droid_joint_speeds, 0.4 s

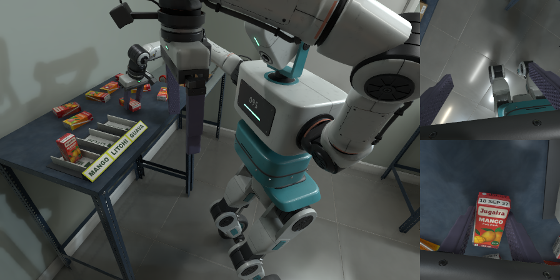R joints 122 69 -120 103 -100 87 -89, 482 -463 38, 19 -29 -94, 86 51 1, 49. L joints 154 22 -125 77 -34 102 -138, 412 156 313, 0 0 -100, 0 -100 0, 128. Torso joints 328. Base. Camera 512 524 573, -32 -73 -61, -93 35 6

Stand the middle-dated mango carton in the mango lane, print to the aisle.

[0.01, -0.27, 0.16, 0.15, -0.12, 0.09, 1.31, 0.63, 0.00, 0.00, 0.00, 0.00, 0.00, 0.00, 0.00, 0.00, 0.000, 0.000, 0.000, 0.000]
